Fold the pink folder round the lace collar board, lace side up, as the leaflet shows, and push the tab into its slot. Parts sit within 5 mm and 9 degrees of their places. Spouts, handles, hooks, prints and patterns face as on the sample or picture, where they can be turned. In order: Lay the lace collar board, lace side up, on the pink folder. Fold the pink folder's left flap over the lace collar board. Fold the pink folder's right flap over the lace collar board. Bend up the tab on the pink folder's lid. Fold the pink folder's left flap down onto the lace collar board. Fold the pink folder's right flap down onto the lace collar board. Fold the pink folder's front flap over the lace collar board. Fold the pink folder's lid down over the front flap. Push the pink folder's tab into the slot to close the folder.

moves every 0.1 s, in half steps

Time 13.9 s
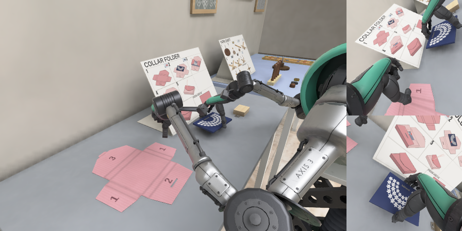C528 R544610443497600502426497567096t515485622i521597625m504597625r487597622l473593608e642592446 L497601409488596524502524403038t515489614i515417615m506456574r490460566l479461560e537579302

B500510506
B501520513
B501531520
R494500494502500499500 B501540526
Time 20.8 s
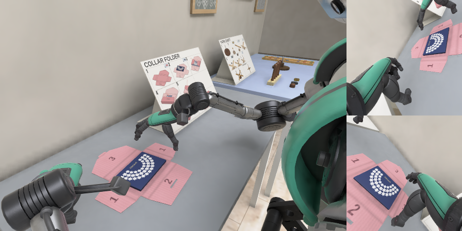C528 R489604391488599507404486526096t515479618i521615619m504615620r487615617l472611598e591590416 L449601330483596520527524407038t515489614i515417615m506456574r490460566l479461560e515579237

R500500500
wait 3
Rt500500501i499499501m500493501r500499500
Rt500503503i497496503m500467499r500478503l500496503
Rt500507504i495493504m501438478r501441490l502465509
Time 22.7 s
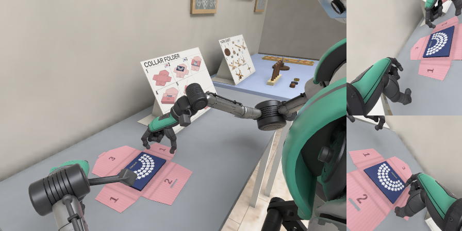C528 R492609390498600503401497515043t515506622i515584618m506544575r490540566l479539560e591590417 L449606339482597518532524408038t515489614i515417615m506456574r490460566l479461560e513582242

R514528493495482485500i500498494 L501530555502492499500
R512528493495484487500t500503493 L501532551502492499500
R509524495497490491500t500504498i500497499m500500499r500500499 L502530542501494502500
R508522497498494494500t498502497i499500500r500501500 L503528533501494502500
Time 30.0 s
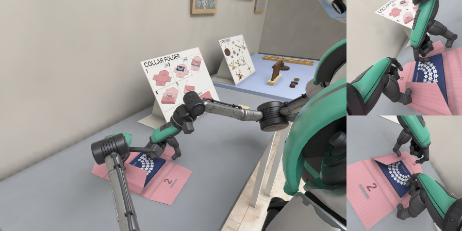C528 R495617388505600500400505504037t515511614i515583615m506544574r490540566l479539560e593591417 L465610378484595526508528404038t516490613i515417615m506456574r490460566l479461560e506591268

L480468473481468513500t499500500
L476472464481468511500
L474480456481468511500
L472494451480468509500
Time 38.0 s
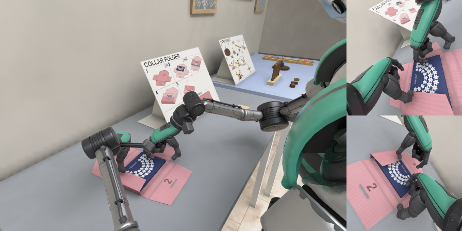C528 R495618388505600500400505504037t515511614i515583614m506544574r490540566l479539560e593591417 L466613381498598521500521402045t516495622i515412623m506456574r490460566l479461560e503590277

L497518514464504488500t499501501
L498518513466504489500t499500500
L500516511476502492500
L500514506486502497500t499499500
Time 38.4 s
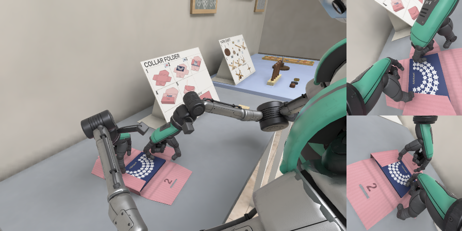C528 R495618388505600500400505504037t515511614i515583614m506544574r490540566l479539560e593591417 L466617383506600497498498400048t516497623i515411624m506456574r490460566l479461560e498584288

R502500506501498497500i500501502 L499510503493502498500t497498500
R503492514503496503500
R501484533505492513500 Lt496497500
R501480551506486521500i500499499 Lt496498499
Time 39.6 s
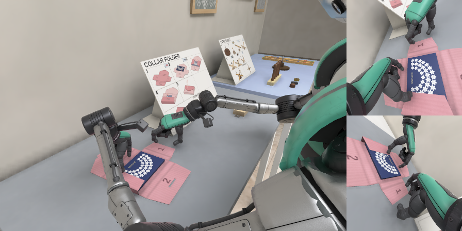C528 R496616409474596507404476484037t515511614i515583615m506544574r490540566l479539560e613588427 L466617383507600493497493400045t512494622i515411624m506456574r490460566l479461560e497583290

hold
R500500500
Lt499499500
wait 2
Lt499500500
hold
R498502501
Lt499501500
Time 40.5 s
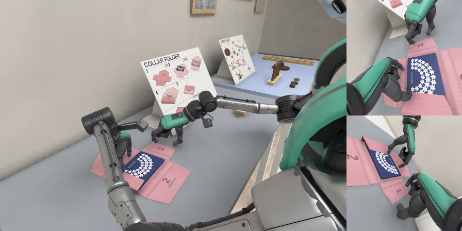C528 R496617410475596507404476484037t515511614i515583615m506544574r490540566l479539560e613588427 L466617383507600493497493400044t512493623i515411624m506456574r490460566l479461560e497583290

hold
hold
R496508499500502500500 L500510500
R494514500 L500512500t499501500
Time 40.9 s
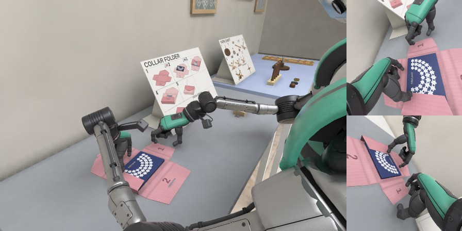C528 R495618409475596507404476485037t515511614i515583615m506544574r490540566l479539560e613588426 L466617383506600493497494400045t512494623i515411624m506456574r490460566l479461560e497583291

R493514498
R494508496
R495506493t500499500
R495506493
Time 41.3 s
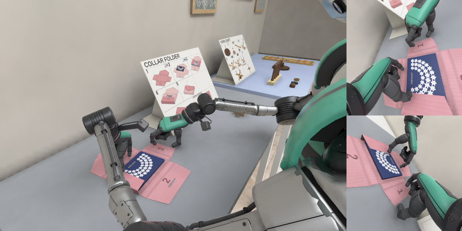C528 R494618409475596507404476485037t514512613i515583615m506544574r490540566l479539560e612589425 L466617384506600493497493400045t511494622i515411624m506456574r490460566l479461560e497583291

R493506492
R495506491
hold
Rt503499500
R497506497
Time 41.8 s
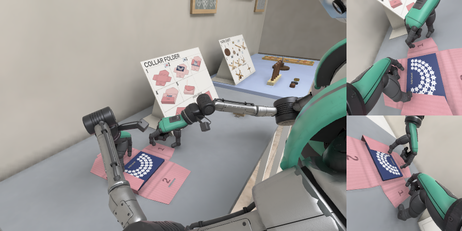C528 R494618408475596507404476485038t513511613i515583615m506544574r490540566l479539560e611590425 L466617384506600493497493400046t511494622i515411624m506456574r490460566l479461560e497583291

Lt500499501
R497504497t504499501
R499500498
R499494498 Lt500499500
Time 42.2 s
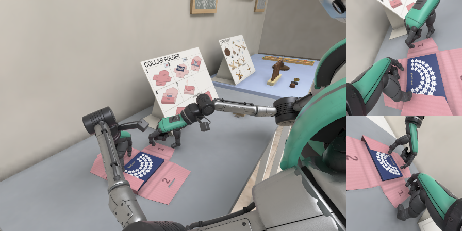C528 R494618407475596507404476485038t515510613i515583615m506544574r490540566l479539560e611590425 L466617384506600493497493400046t511495623i515411624m506456574r490460566l479461560e497583291

R497482497506502498500
R495466493512502493500t502500500
R489454483514502493500
R484446474512502491500t501501500
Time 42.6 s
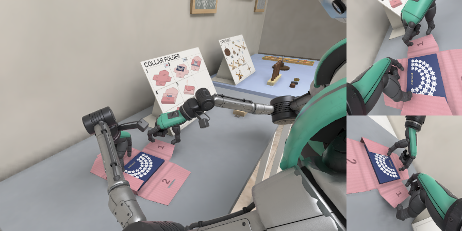C528 R493612406478597514403480485039t517510614i515583615m506544574r490540566l479539560e607589425 L466617383506600493497493400046t511494623i515411624m506456574r490460566l479461560e497583291

R477448461508500493500
R472456453505496496500t500501500
R470470441499492503500e457494486 Lt500500501
R467484433491490510500t499501500e468504482
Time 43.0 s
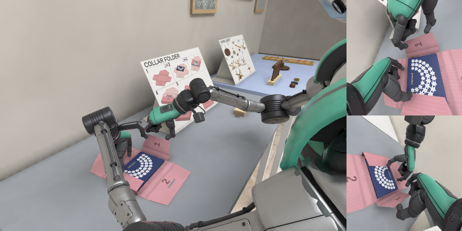C528 R488603396480596517403483481038t516510614i515583615m506544574r490540566l479539560e596587423 L466617383506600493497493400046t511495623i515411624m506456574r490460566l479461560e497583291

R467506431488490513500
R470522441490494512500
R491508486503502503500t500501499 Lt501499500
R514490533517508489500
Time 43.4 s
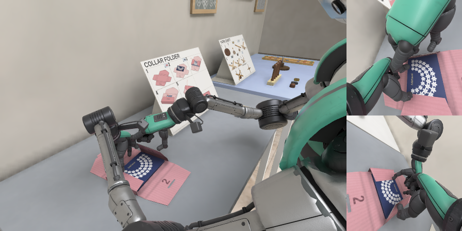C528 R483604386473596512405476479038t515511614i515583615m506544574r490540566l479539560e592590419 L466617384506600493497493400047t511495623i515411624m506456574r490460566l479461560e497583291

R522488554524512483500
R521500552521514482500t500499500
R515504535513510489500
R507504519
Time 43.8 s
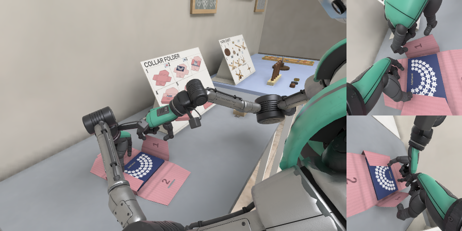C528 R488603396485595527402489484038t515511613i515583615m506544574r490540566l479539560e592586422 L466617384506600493497493400047t511495623i515411624m506456574r490460566l479461560e497583291

R503512508504500499500
R501522502
R497528497500498500500
R495532491495494504500t503500501
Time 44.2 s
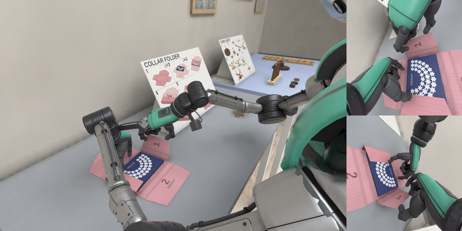C528 R489605397485595529402490484038t512511613i515583615m506544574r490540566l479539560e593587422 L466617383506600493497493400047t510496623i515411624m506456574r490460566l479461560e497583291

R491516482490488512500
R492492471484482521500t503501501 Lt503498500
R488488460484478527500t504501500
R487498454486474526500 Lt504498500
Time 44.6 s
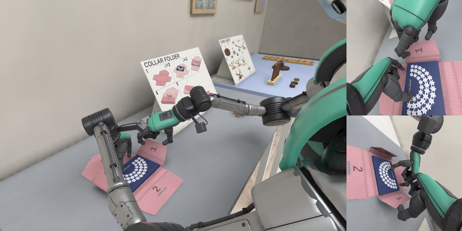C528 R486606391471594518407476474039t513510614i515583615m506544574r490540566l479539560e598589422 L465618383506600493497493400047t511496623i515411624m506456574r490460566l479461560e497583290

R486508454490474525500t504501500 Lt503498500
R487518458492476524500t504501500 Lt502498500
R490528465493476522500 Lt501498500
R494534472494478519500 Lt500498500
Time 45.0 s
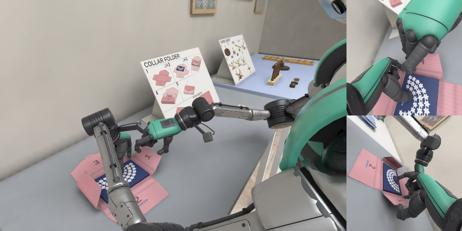C528 R484608382454588505418460459038t516511613i515583615m506544574r490540566l479539560e602591422 L465618383506600493497493400047t511495623i515411624m506456574r490460566l479461560e497583290

R496522484497486514500
hold
Rt500501500
hold
Rt499501500
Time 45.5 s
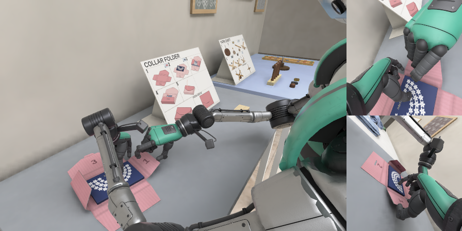C528 R483611380448586501423454455038t517511613i515583615m506544574r490540566l479539560e604591422 L465618383506600493497493400046t509495623i515411624m506456574r490460566l479461560e497583290

hold
Rt499501500
Rt499501500
Rt499501500
R501494504t498501500
R509486507 L502504499
R519474517 L502492499502498499500
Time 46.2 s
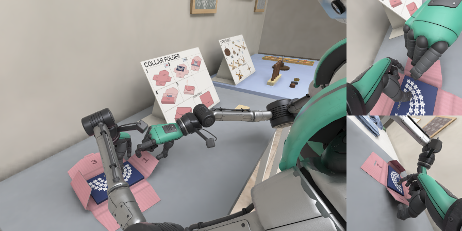C528 R484610381448586501423454455037t515511613i515583615m506544574r490540566l479539560e605591423 L465618383507600493497493400046t509495623i515411624m506456574r490460566l479461560e497583290

R527464522499502498500t501500500 L501480496504494501500t502499500
R534462530501504496500 L498468490505486502500t503500500
R538464535500508494500 L496470482503478503500t503501500
R532478531499510492500 L495480481503476503500t503502500
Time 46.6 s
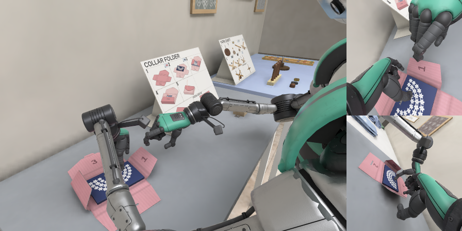C528 R491602387450587503421456458037t515511613i515583615m506544574r490540566l479539560e611587428 L465613381506600496507495400045t513494623i515411624m506456574r490460566l479461560e497584287

R525490527498510490500 L495490485503478503500
R520496525499510492500 L495496485501480502500
R520496525499510492500 L495496487501480502500
R522500524499510492500 L496496484503480503500t501500500
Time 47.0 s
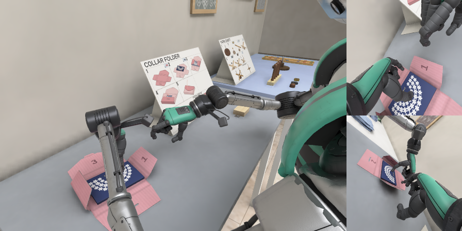C528 R496601393456590505415461464037t515511613i515583615m506544574r490540566l479539560e614585429 L464611378504600498523497403047t514496623i515411624m506456574r490460566l479461560e498585282

R522500524499510492500e515486512 L496496484503480503500
R522500524498510490500 L497496486501480502500
R520500527500510489500 L495498487501480502500
R520500525501510491500 L495498487501480502500
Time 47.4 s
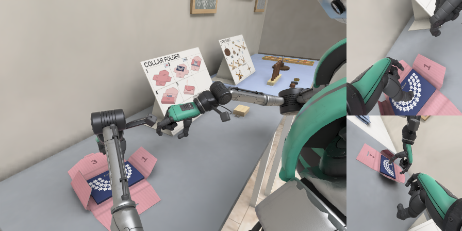C528 R501601399463593508410467471037t515511613i515583615m506544574r490540566l479539560e618582432 L463610375503600500537499407047t515495623i515411624m506456574r490460566l479461560e499586278

R522500524499510492500 L496496484501482504500
R522500524499510492500 L496496484501482504500
R522500526498512490500 L496496484503480503500
R524500530498514488500 L493496481503472503500
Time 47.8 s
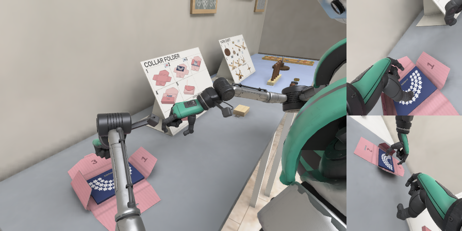C528 R506601404470595510406472479037t515511613i515583615m506544574r490540566l479539560e621580433 L462610372500600502550502414047t515495623i515411624m506456574r490460566l479461560e501588275

R527500533500514487500 L492494477503468503500
R523500528501510491500 L495494481501474504500
R515500518500506494500 L497496486501482502500
R507500508499504496500 L498500494501490502500
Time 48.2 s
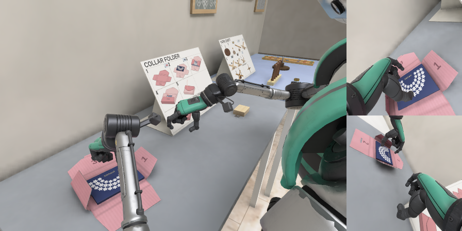C528 R510602410477597512403479486037t515511613i515583615m506544574r490540566l479539560e624578435 L460609368498600503566504425047t515495623i515411624m506456574r490460566l479461560e503589272

hold
L500500500
hold
hold
hold
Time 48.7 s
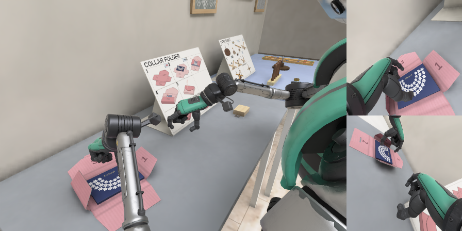C528 R511602410478597511403479487037t515511613i515583615m506544574r490540566l479539560e624578435 L460609368497600503567505426047t515495623i515411624m506456574r490460566l479461560e503589272

L502500499
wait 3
Lt500502500i500498499m500500501
Lt500511500i501487497m499497512r500500506l500501501
Lt500526495i503473491m498474534r499492527l501500515
Lt497533489i505466486m498436538r496456548l497480540
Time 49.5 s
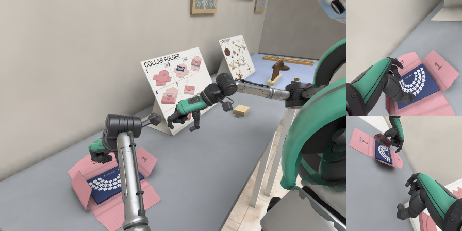C528 R511602410478597511403479487037t515511613i515583615m506544574r490540566l479539560e624578435 L460609368497600503567505426067t515507623i516398621m505452590r489460575l479462563e503589272

Lt498528485i505474487m499421520r498421536l492438539
Lt499516488i503485491m500442501r499419510l489417509
Lt502507492l492438488
Lm500490495r500481491l499474484
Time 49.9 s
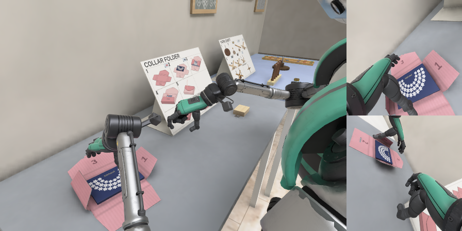C528 R511602410478597511403479487037t515511613i515583615m506544574r490540566l479539560e624578435 L460609368497600503567505426096t514535608i521371608m504375611r488375608l469384593e503589272

Li500499499r500494496l501491490
L500506500499502498500t500494506i500505505m500504505r500506506l504507507
L500522500t500488509i500511509m500511509r500511509
L500534500497502499500t500489509i500512510m500511510r500512510
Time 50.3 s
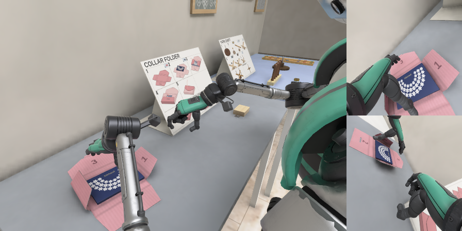C528 R511602410478597511403479487037t515511613i515583615m506544574r490540566l479539560e624578435 L460611368498600503566504425096t515531611i521375612m504376614r488376611l471384594e503589272

L502538499t500491506i500513509m500512508r500513509l500508507
L500530500t500495504i500512508m500512508r500512508l500510507
L500524500t500496502i500513507m500513506r500513506l500510506
L500516500t500496502i500513505m500512503r500514503l501509506
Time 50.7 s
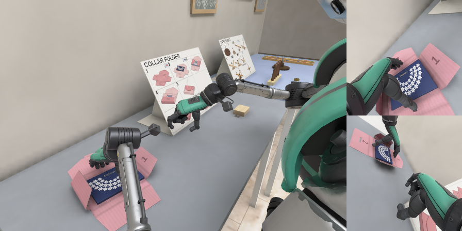C528 R511602410478597511403479487037t515511613i515583615m506544574r490540566l479539560e624578435 L460618368498600502566503425096t515521618i521391623m504391624r488391621l472396602e505591271

Lt500495503i500513503m500512501r500513501l500507504
L500502500t500492504m500511500r500511500l500503502
Lt500493504i500505500m500506500r500504500l500503502
Lt500493502i500504500m500505500r500503500l500503501
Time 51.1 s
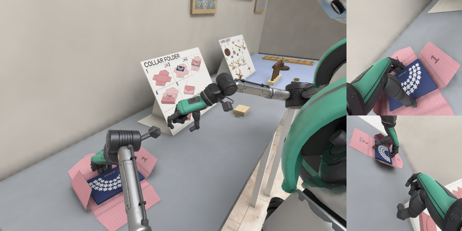C528 R511602410478597511403479487037t515511613i515583615m506544574r490540566l479539560e624578435 L460619368498600502566503425096t515516622i521403625m504403625r488405622l472402606e505591271

Lt500497501i500501500m500501500r500503500l500505502
Lt500493502i500503501m500503501
Lt500492502r500501500
Lt500491503i500504501l500502501
Lm500504500
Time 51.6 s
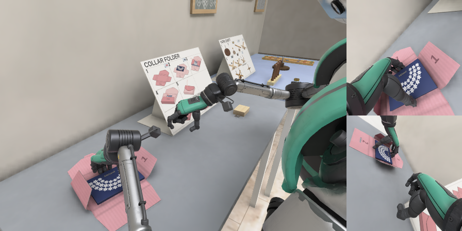C528 R511602410478597511403479487037t515511613i515583615m506544574r490540566l479539560e624578435 L460619368498600502566503425096t515515622i521404626m504403626r488406622l472407608e505591271

hold
L500498500t500492502
L500496500
L497494499
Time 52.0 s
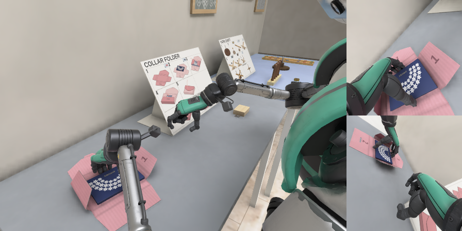C528 R511602410478597511403479487037t515511613i515583615m506544574r490540566l479539560e624578435 L460618368498600502566503425096t515514622i521404626m504404625r488406622l472408608e505591271

L492494496
L489498493
L489500493
L492502496
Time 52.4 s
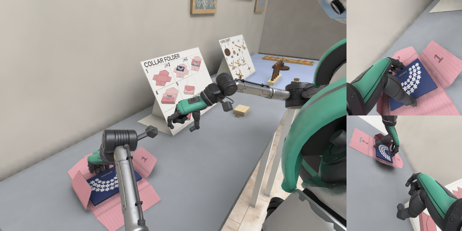C528 R511602410478597511403479487037t515511613i515583615m506544574r490540566l479539560e624578435 L458618367498600502566503425096t515514622i521404626m504404625r488407622l472408608e505591271

L497504499
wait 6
Lt499496501i500502500m500502500
Lt500501500i500501500m500501500
Li500499500m500499500r500499500l500499500
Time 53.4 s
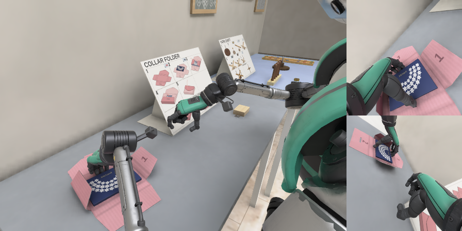C528 R511602410478597511403479487037t515511613i515583615m506544574r490540566l479539560e624578435 L458619367498600502566503425096t515516622i521403625m504403625r488407622l472408608e505591270

L499500498t500501500i500498500m500498500r500498500l500498499
Lt500501500i500497500m500497500r500497500l500497499
L500500500t500502499i500497500m500497500r500496500
Lt500504498i500491498m500490499r500490499l500490495
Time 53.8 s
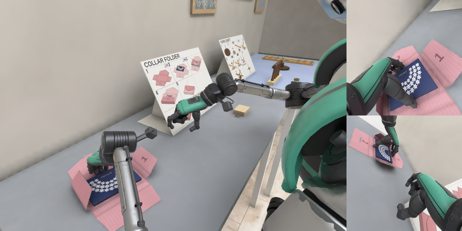C528 R511602410478597511403479487037t515511613i515583615m506544574r490540566l479539560e624578435 L458619367498600502566503425096t515517621i521399625m504400625r488403622l472406607e505591270

Lt500504497i500489496m500487497r500484497l500485491
Lt500501499i500491496
Ll499489493
Lt502499501
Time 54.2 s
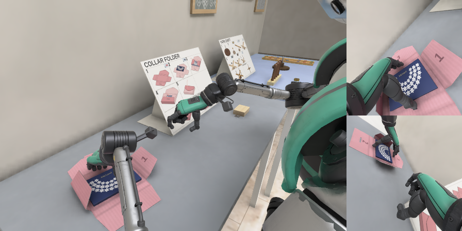C528 R511602410478597511403479487037t515511613i515583615m506544574r490540566l479539560e624578435 L458619367498600502566503425096t515519620i521392623m504388623r488388619l472394601e505591270

Lt502499500l499494496
Lt501499500l499496497
Lt498499500
Lt498500500l500501500
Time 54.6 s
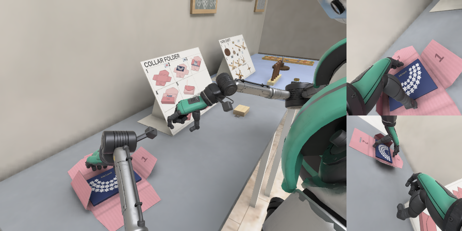C528 R511602410478597511403479487037t515511613i515583615m506544574r490540566l479539560e624578435 L458619367498600502566503425096t515518620i521392623m504388623r488388619l472390598e505591270

Ll500501500
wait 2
L501500497499498498500l500500501
L501502497499498496500
L501506497
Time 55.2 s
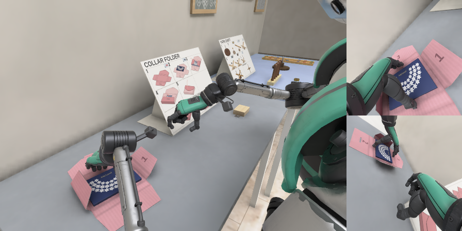C528 R511602410478597511403479487037t515511613i515583615m506544574r490540566l479539560e624578435 L458619366499600502566502425096t515518620i521392623m504388623r488388619l472390598e505591271

L502510499
L502510499
L502506499i501496497l500499499
Li501495497
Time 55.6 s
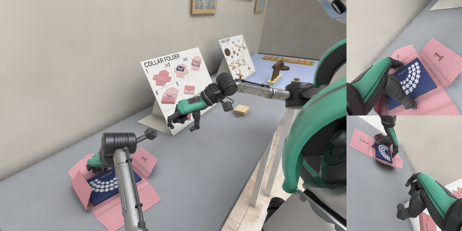C528 R511601410478597511403479487037t515511613i515583615m506544574r490540566l479539560e624578435 L458620366499600502567502425096t515518620i521392623m504388622r488388619l472391599e505591270

Li501494496
Li501493495l500497498
L504506501498498501500t501500500
L512506504498494501500i500499498m500501500l499498498
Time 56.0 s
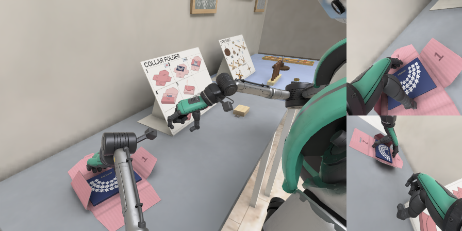C528 R511602410478597511403479487037t515511613i515583615m506544574r490540566l479539560e624578435 L459620366499600501567501426096t514518620i522387620m504387622r488388619l472390598e505591271

L523506511499490498500i500501501l499500500
L537506519499484498500l500501500
L547506523500478500500m500501500
L551506524500476500500
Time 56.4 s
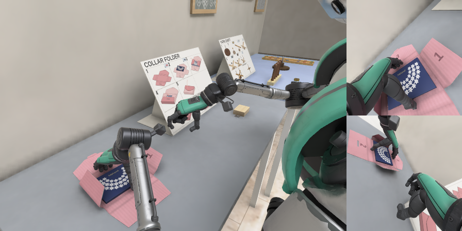C528 R511602410478597511403479487037t515511613i515583615m506544574r490540566l479539560e624578435 L465620370499600501575502434096t514519620i522388621m504388622r488388619l472391598e508594274

L549506525499476498500t502499500
L547504523499478498500
L541504519500480500500l500500501
L531504514500486500500
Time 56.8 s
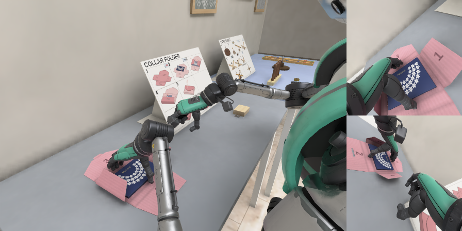C528 R511602410478597511403479487037t515511613i515583615m506544574r490540566l479539560e623578435 L475620374499600501585501447096t515518619i522388621m504387622r488388619l472390598e512598281

L520502508500492500500t502499501m500501501
L508496504
L503480501
L503460501
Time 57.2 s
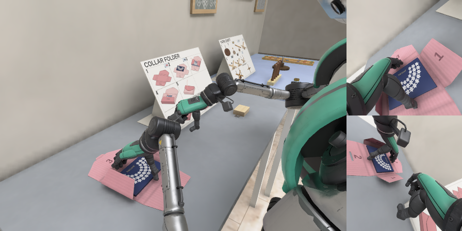C528 R511602410478597511403479487037t515511613i515583615m506544574r490540566l479539560e623578435 L477618375499600501586501450096t517518620i522388621m504388622r488388619l472391599e512598283

L502450499t499500500e483486512
L500452500
L499466498
hold
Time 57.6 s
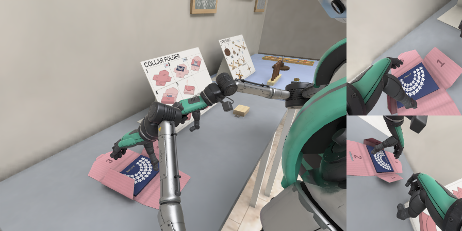C528 R511601410478597511403479487037t515511613i515583615m506544574r490540566l479539560e624578435 L477609375499600501586502450096t516518620i522388621m504388622r488388619l472391599e509596285

hold
L500500500
hold
Li499501500m500501500l500499499
Lt500499501i498502501m500515501r500507502l500500499
